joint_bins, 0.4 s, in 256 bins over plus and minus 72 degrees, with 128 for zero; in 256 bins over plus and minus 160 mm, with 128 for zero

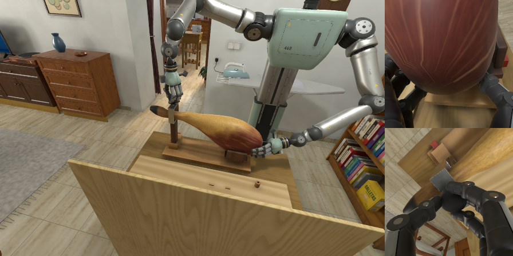R joints -31 112 9 91 -64 20 45, 446 -582 337, 1 2 -100, 53 85 3, 29, tips 0 -17 143, 23 6 142, 0 29 148, -23 8 143. L joints 38 25 -97 81 6 11 112, 443 -136 111, 23 -92 -32, -94 -12 -32, 78, tips 0 48 144, 23 -60 147, 0 -48 146, -23 -22 146. Torso joints 909. Base. Camera 1204 -298 746, -79 -18 -59, -25 97 4

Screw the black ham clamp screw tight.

128 126 130 128 126 126 142 28 128 128 128 128 128 128 128 128 128 128 128 128 128 128 128 128 128 128 128 128 128 128 128 128 128 128 128 128 128 128 128 128 128 128 128 128
